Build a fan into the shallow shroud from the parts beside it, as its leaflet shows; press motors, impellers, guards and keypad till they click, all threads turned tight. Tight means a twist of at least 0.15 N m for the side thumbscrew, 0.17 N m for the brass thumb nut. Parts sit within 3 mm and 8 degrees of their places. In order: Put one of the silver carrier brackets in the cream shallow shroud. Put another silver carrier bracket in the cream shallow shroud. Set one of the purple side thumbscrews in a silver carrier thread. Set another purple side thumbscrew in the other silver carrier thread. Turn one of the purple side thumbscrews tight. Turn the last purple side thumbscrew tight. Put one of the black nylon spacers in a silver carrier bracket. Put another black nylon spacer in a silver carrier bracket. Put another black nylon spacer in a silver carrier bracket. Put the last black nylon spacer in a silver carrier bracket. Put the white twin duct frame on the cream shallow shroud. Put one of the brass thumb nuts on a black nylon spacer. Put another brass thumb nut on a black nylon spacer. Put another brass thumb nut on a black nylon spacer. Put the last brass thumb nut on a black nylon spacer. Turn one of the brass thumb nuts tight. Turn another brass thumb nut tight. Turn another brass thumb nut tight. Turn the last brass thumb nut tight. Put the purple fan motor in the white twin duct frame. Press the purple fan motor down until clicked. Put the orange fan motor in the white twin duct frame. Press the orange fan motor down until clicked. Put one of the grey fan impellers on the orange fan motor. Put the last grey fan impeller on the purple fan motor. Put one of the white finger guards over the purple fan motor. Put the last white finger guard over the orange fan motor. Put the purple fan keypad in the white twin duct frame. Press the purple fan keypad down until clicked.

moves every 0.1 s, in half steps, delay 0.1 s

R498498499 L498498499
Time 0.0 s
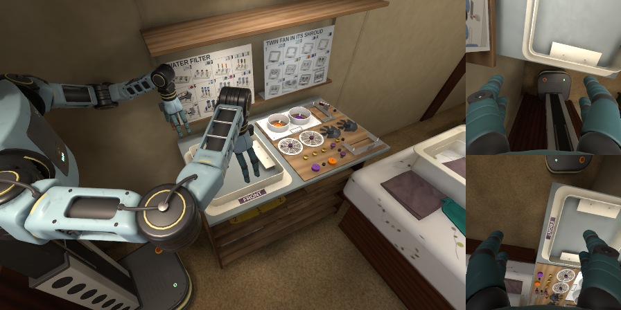C546 R496631364500600500442500582112t519434631i519566631m481566631r481434631e467586294 L431647437500600500557500418112t519566631i519434631m481434631r481566631e359616449

L498498499 E491500
E467499
E433499
E399498
E375498
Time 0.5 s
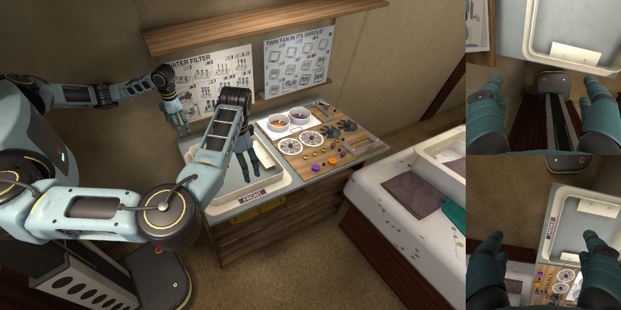C546 R496631364500600500443500582112t519434631i519566631m481566631r481434631e467586294 L432647437500600500557500418112t519566631i519434631m481434631r481566631e360616449

E366497
E373498
E397498
E432499
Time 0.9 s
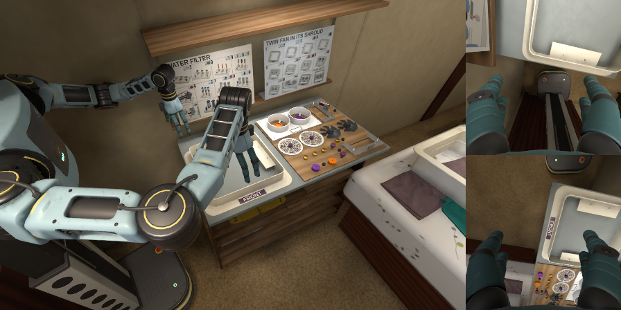C546 R496631364500600500443500582112t519434631i519566631m481566631r481434631e467586294 L432647437500600500557500418112t519566631i519434631m481434631r481566631e360616449

hold
hold
hold
hold
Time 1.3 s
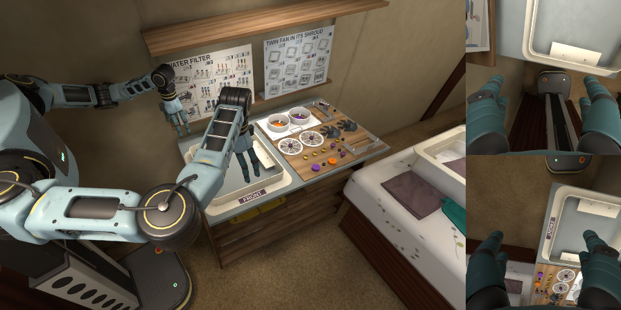C546 R496631364500600500443500582112t519434631i519566631m481566631r481434631e467586294 L432647437500600500557500418112t519566631i519434631m481434631r481566631e360616449

hold
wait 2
B500498502
B499494507
B498488514
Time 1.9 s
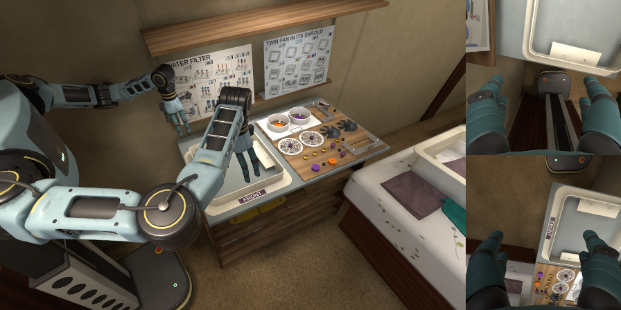C546 R496631365500600500442500582112t519434631i519566631m481566631r481434631e468586294 L431647437500600500558500418112t519566631i519434631m481434631r481566631e360616449

B497483521
R498500494 B496477527
B496472532
B495467538
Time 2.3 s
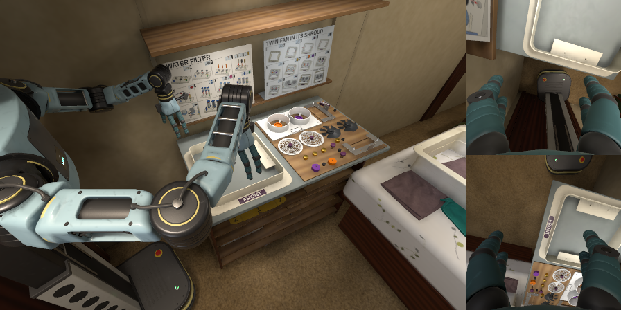C546 R498631367500600500437500578112t519434631i519566631m481566631r481434631e473586294 L428647435500600500563500422112t519566631i519434631m481434631r481566631e356616443

B495462544
B494457550
B494453555
B494449560
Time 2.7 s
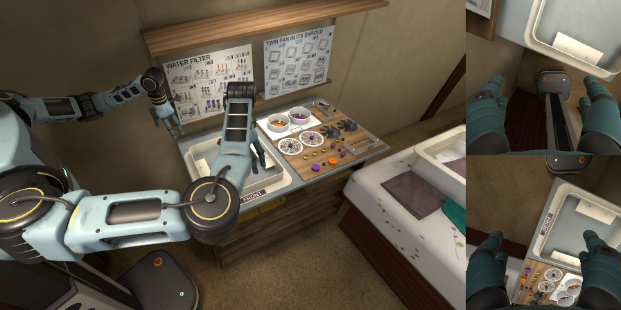C546 R500631372500600500427500569112t519434631i519566631m481566631r481434631e485586296 L423647430500600500572500431112t519566631i519434631m481434631r481566631e351616429

B494445564
B493442568
L500500498 B493439571
B493436575
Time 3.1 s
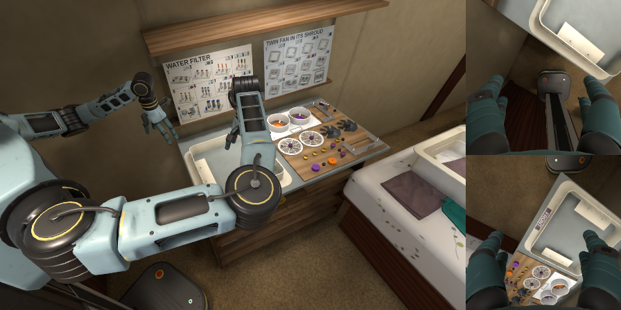C546 R503632379500600500416500554112t519434631i519566631m481566631r481434631e501586302 L416647422500600500584500446112t519566631i519434631m481434631r481566631e346616408

B493434578
B493432580
B493430581
B493429583
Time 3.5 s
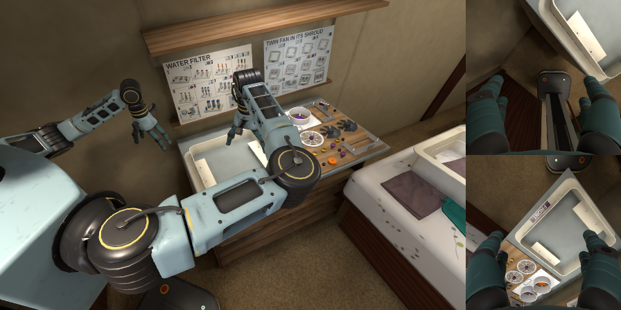C546 R505631388500600500406500534112t519434631i519566631m481566631r481434631e520586312 L410647410500600500594500466112t519566631i519434631m481434631r481566631e344616382

B492429584
B492428584
B493428583
B493429582
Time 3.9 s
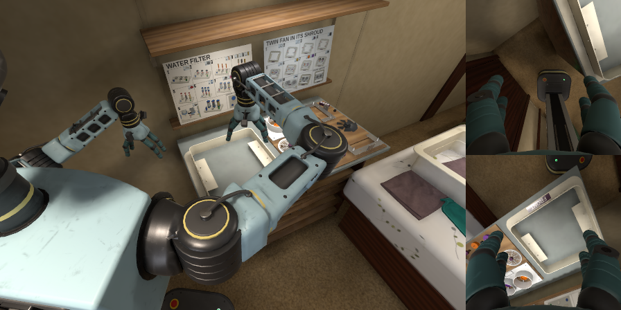C546 R504631398500600500401500510112t519434631i519566631m481566631r481434631e537586328 L407647397500600500599500490112t519566631i519434631m481434631r481566631e350616354

B493431581
B493432580
B493433578
B493436575
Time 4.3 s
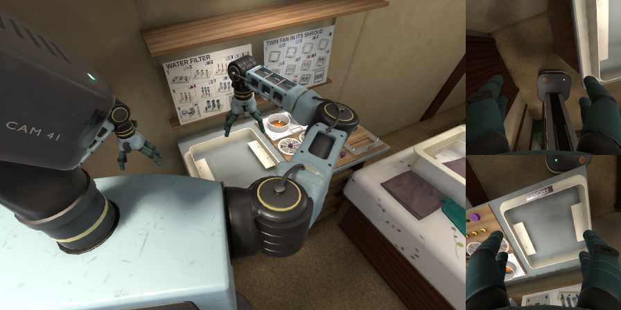C546 R501632408500600500401500487112t519434631i519566631m481566631r481434631e549586347 L407647384500600500599500513112t519566631i519434631m481434631r481566631e362616328

B493439572
B493442568
B493445564
B494449560
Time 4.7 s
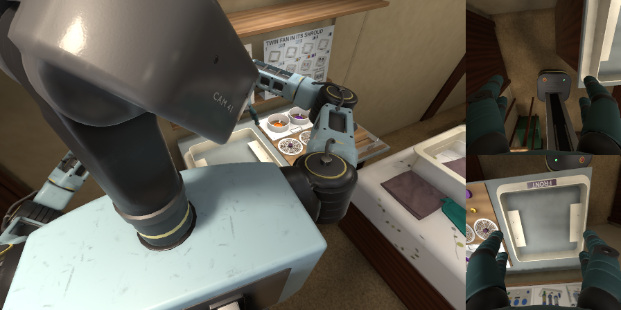C546 R497632415500600500406500467112t519434631i519566631m481566631r481434631e556586366 L409647372500600500594500533112t519566631i519434631m481434631r481566631e377616308

B494453555
B495458550
B495462544
B495467539
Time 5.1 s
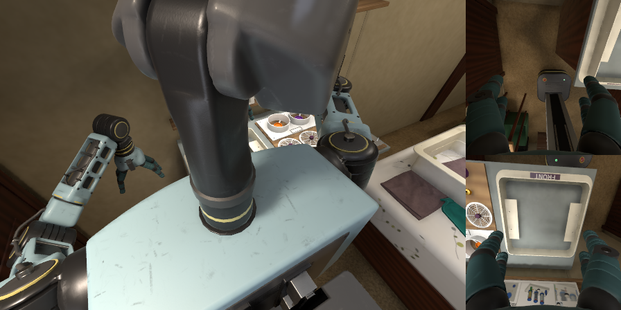C546 R493632420500600500412500453112t519434631i519566631m481566631r481434631e559586382 L413647364500600500588500547112t519566631i519434631m481434631r481566631e391616296

B495472533
B496477527
B497483520
B498488514
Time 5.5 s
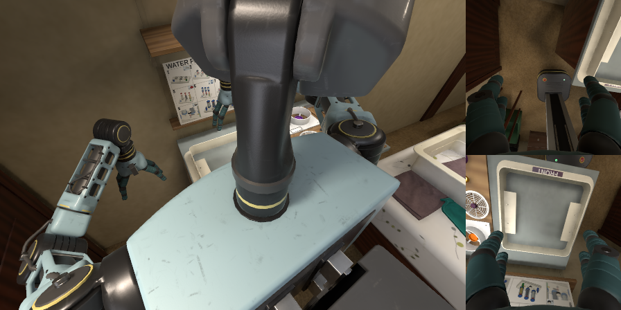C546 R490632423500600500417500445112t519434631i519566631m481566631r481434631e559586391 L416647360500600500584500555112t519566631i519434631m481434631r481566631e401616289

B499494507
B500495503
B499490502
B498480504
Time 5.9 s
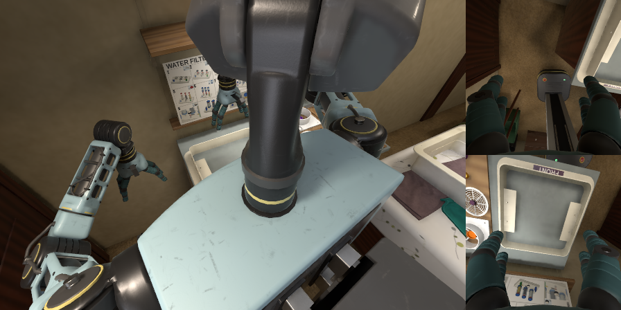C546 R489632423500600500418500443112t519434631i519566631m481566631r481434631e560586394 L416647359500600500582500557112t519566631i519434631m481434631r481566631e404616287

B496469506
B495458508
B494450510
B494444511
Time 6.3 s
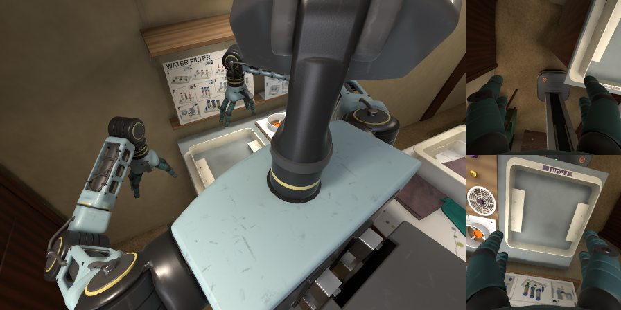C546 R499631429501600500419500442112t519434631i519566631m481566631r481434631e569586400 L427647363500600500581500558112t519566631i519434631m481434631r481566631e414616291

B494440512
B494438513
B494438513
B494440512
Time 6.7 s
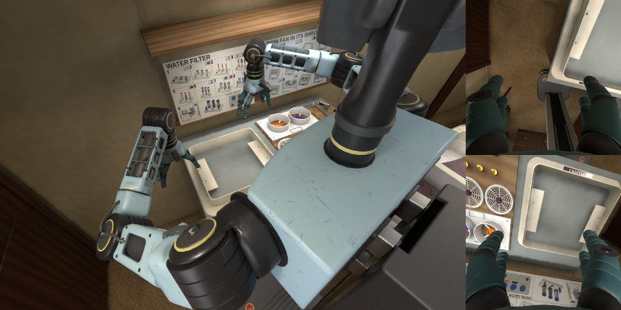C546 R516632441500600500421500439112t519434631i519566631m481566631r481434631e585586414 L446647373500600500579500561112t519566631i519434631m481434631r481566631e435616299

B494444511
B494451510
B495459508
B496468507
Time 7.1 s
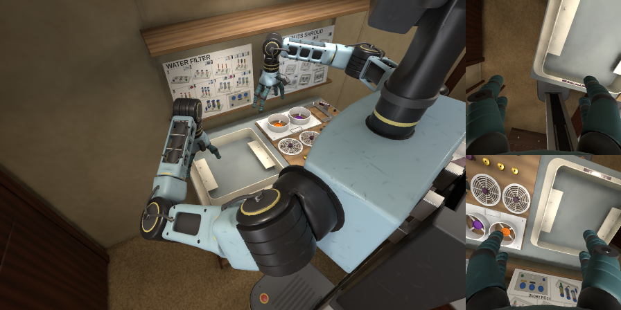C546 R531632452500600500423500436112t519434631i519566631m481566631r481434631e602586427 L464647382500600499577501563112t519566631i519434631m481434631r481566631e455616308

B498479505
B499490502
hold
B500499500
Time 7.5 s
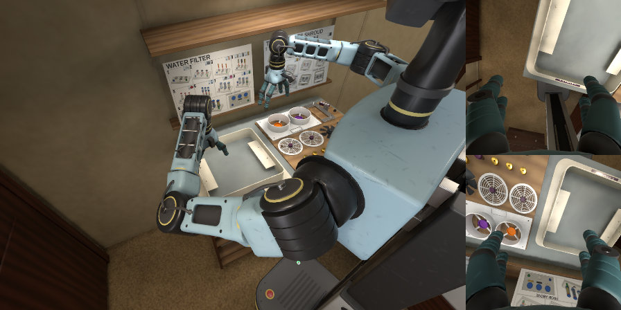C546 R536632456500600500424500436112t519434631i519566631m481566631r481434631e608586433 L469647385500600499577500564112t519566631i519434631m481434631r481566631e463616312

B500498501
B500496501
B499495501
B499494501
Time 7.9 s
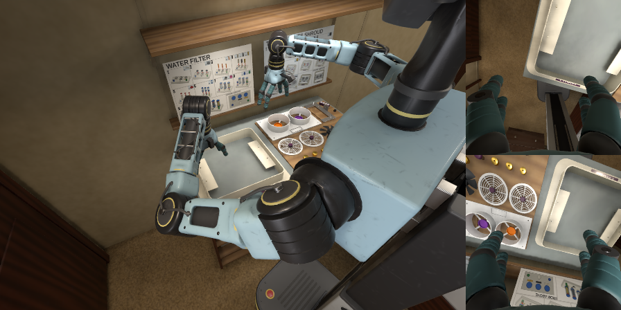C546 R536631456500600500424500435112t519434631i519566631m481566631r481434631e608586433 L469647385500600500576500564112t519566631i519434631m481434631r481566631e464616312

B499494501
B499493501
B499492502
B499491502
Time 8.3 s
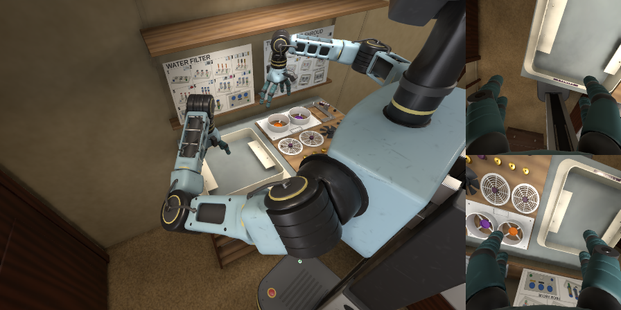C546 R538632457500600500424500435112t519434631i519566631m481566631r481434631e610586435 L471647386500600500576500565112t519566631i519434631m481434631r481566631e466616313

B499491502
B499490502
B499489502
B499489502
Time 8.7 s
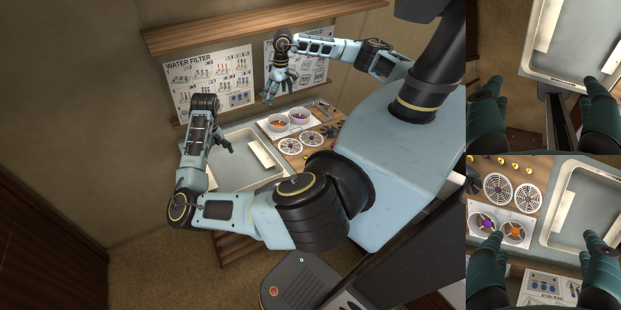C546 R540632459500600500424500435112t519434631i519566631m481566631r481434631e613586437 L474647388500600500576500565112t519566631i519434631m481434631r481566631e469616315

B499489502
B499489502
B499489502
B498489503
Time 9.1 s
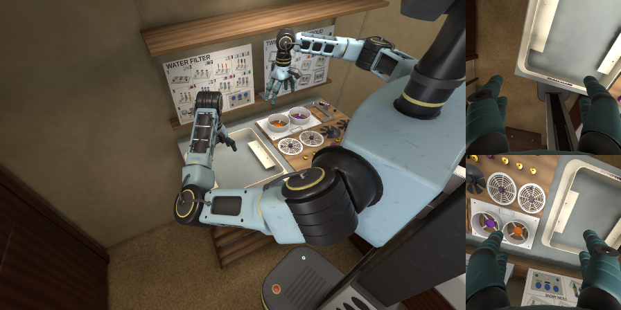C546 R543632462500600500425500434112t519434631i519566631m481566631r481434631e616586440 L477647390500600500576500566112t519566631i519434631m481434631r481566631e473616317

B498489503
B499489502
B499490502
B499490502
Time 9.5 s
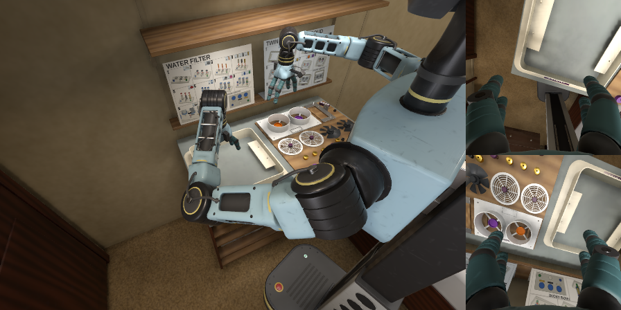C546 R546631464500600500425500434112t519434631i519566631m481566631r481434631e619586443 L481647391500600500575500566112t519566631i519434631m481434631r481566631e477616318

B499491502
B499492501
B499493501
B499493501
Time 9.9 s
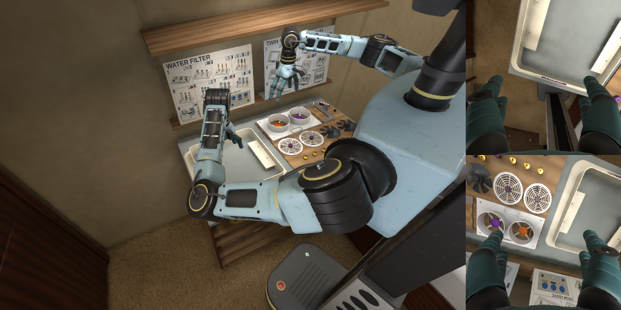C546 R548632466500600500425500433112t519434631i519566631m481566631r481434631e621586445 L483647393500600500575500566112t519566631i519434631m481434631r481566631e480616320

B499494502
B499495501
B500496501
B500497500
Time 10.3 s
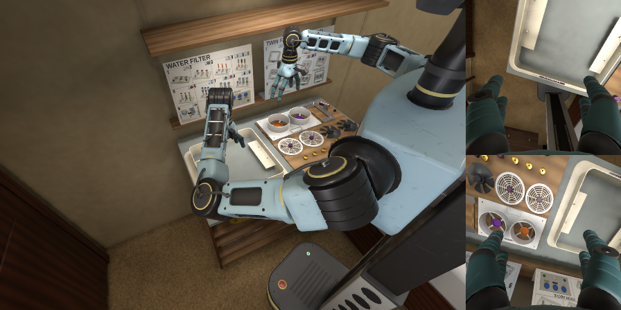C546 R550632467500600500426500433112t519434631i519566631m481566631r481434631e623586447 L485647394500600500575500567112t519566631i519434631m481434631r481566631e482616321

hold
B500499500
hold
B500498501
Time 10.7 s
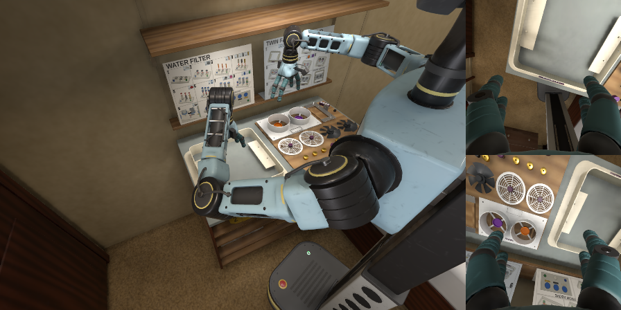C546 R550632467500600500426500433112t519434631i519566631m481566631r481434631e624586447 L486647394500600500574500567112t519566631i519434631m481434631r481566631e483616322

B499497501
B499496501
B500496501
B500496501
